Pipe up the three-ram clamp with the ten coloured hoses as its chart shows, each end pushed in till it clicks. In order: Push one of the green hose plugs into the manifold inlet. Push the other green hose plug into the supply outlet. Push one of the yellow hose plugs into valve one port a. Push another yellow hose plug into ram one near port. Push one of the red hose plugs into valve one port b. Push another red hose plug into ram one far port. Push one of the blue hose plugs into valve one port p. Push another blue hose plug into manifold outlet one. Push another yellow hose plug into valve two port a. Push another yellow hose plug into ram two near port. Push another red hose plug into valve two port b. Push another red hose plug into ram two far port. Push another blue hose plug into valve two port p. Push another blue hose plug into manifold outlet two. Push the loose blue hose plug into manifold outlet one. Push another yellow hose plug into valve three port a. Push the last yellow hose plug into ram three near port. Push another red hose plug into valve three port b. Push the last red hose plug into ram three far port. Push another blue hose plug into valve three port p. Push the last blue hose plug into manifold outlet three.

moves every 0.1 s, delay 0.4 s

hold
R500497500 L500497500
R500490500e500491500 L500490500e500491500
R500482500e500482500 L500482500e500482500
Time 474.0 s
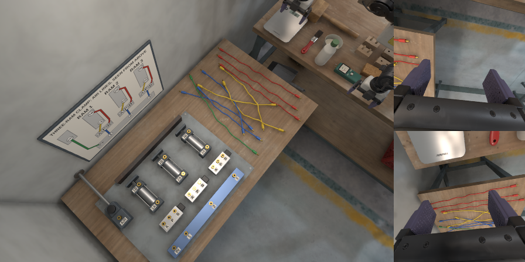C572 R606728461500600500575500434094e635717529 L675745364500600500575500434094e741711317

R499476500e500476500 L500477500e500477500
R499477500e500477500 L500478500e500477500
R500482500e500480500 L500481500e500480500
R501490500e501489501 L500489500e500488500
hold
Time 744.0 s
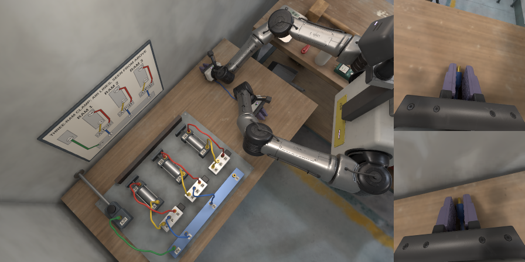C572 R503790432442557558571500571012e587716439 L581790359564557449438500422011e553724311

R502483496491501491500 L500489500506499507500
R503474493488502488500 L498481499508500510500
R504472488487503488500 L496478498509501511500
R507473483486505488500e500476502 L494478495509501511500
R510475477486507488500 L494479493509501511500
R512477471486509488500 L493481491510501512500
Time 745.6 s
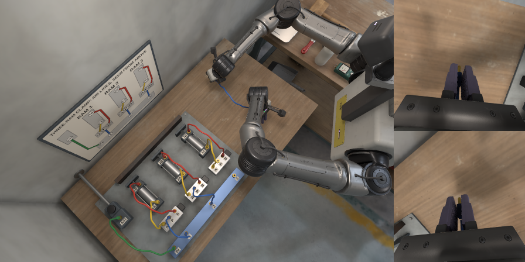C572 R520764395490597522593501538011e584699437 L569769344522595480433500426011e543690282

R520494458487514497500 L481495476510503511500e504490459
R521494458486514498500 L482496476510503510500e506494458
R521494459486513499500 L482496476511503510500e508497456
R521495459486513500500 L482496477511504510500e510499456
R521495458486513501500 L482496477511503510500e512501456
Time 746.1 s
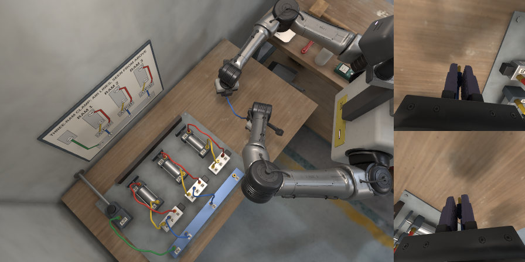C572 R531760373500600501599500513011e583700434 L559767331502600497429500430011e544683260

R521496458485513501500 L482497477511503510500
R522496459485513502500 L483496477511503509500
R522497460486513502500 L483497477511503509500
R521496459486513503500 L483497478511503510500e521518453
R521497459486513504500 L483497478512503510500e525524452
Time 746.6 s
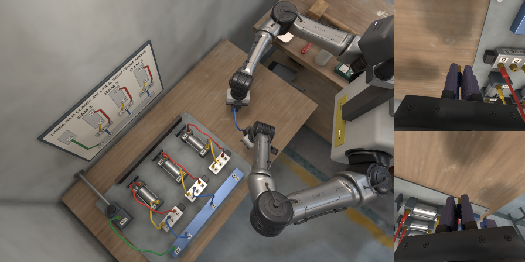C572 R542757351497597476599500488011e582704434 L550765318485597518425500434011e550683237

R522497460487513504500 L483497478512502509500e527522456
R521498462487512504500 L484498480510502508500
R518497467489511505500 L486498483509502507500
R511498480493506503500 L492499490
L497499497502500502500
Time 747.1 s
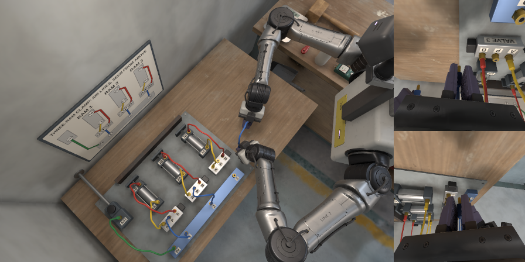C572 R554756330483588455594500465011e580710430 L541763306471588538421500438011e562692213

hold
hold
hold
hold
hold
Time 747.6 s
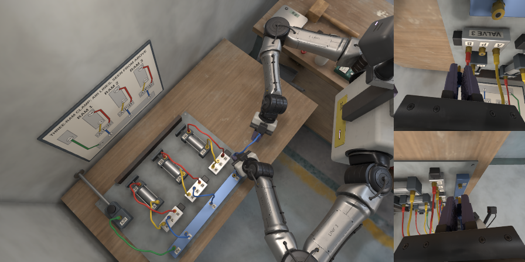C572 R559755321475582448590500456011e579715426 L537762302465582546420500440011e568695206

L500500500
hold
hold
R499501498 L498501499
R495508490 L486506492
